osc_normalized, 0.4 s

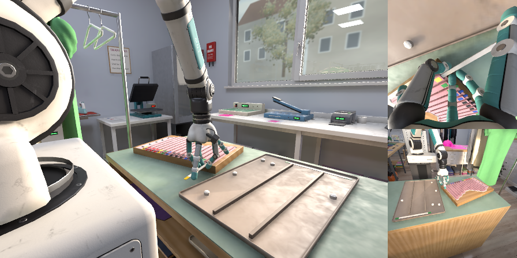R 523 228 41, 5 1 -100, -27 96 0, 17, tips 0 -17 147, 111 -36 131, 10 13 147, -10 13 147, -110 -36 132. Base. Camera 100 -234 299, 62 75 -21, 77 -64 -2

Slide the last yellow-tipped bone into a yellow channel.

[-0.310, -0.121, 0.071, 0.000, 0.000, 0.000, 0.78, 0.000, 0.000, 0.000, 0.008, 0.000, -0.008, 0.000, 0.000, 0.000, 0.000, 0.000, 0.000, 0.000, 0.000, 0.000, 0.000, 0.000, 0.000]
